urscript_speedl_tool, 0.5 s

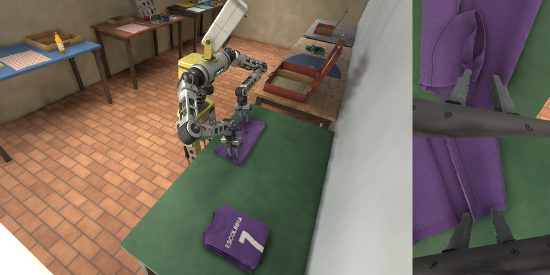R 214 910 868, 28 95 -17, 81 -32 -49, 33. L 324 907 1216, 28 95 -16, -81 32 49, 33. Base. Camera 1752, 4 67 74, 100 -5 0

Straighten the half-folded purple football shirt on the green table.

speedl(in_tool([0.002, -0.001, -0.004, 0.02, 0.00, 0.01]), a=5) # right
rq_move(179) # right
speedl(in_tool([0.000, -0.001, -0.003, -0.04, 0.00, 0.00]), a=5) # left
rq_move(178) # left
set_base([0.000, 0.000, 0.000])
